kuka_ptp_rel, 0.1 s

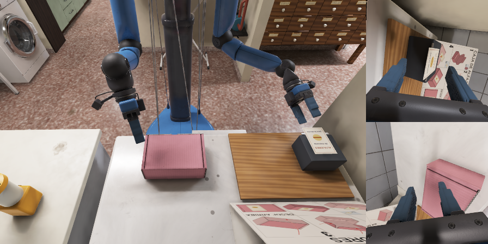R joints -6 12 106 10 -81 -105, 615 -125 167, 57 23 -79, -73 -29 -62, 44. L joints 48 -6 99 52 -40 -153, 491 504 104, 90 24 -36, 38 0 93, 75. Torso joints 760. Base. Camera 972 16 673, -63 0 -77, 1 100 -1

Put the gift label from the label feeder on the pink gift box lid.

R: PTP_REL {A1 0.08, A2 0.01, A3 -0.06, A4 0.08, A5 0.03, A6 -0.07}
R: GRIP(4.0)
L: PTP_REL {A1 -0.63, A2 0.44, A3 -0.51, A4 -0.39, A5 0.54, A6 0.47}
L: GRIP(46.4)
